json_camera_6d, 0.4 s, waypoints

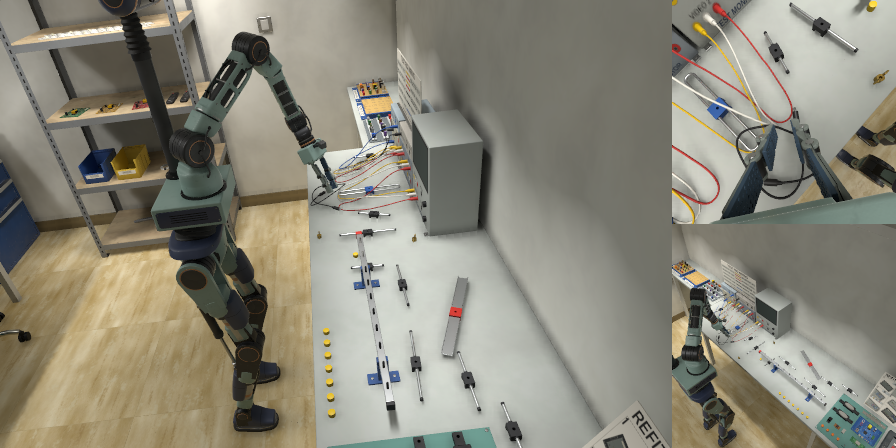R -20 -150 1888, 46 84 30, -49 52 -70, 26. Base. Camera 994, -10 -83 -55
{"arm": {"position": [-0.020, -0.150, 1.888], "rotation": [0.739, -0.179, -0.649, -0.491, 0.518, -0.701], "gripper": 0.026}, "base": [0.000, 0.000, 0.000]}

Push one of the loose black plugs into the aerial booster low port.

{"arm": {"position": [-0.016, -0.125, 1.872], "rotation": [0.647, -0.198, -0.736, -0.579, 0.501, -0.644], "gripper": 0.026}, "base": [0.000, 0.000, 0.000]}
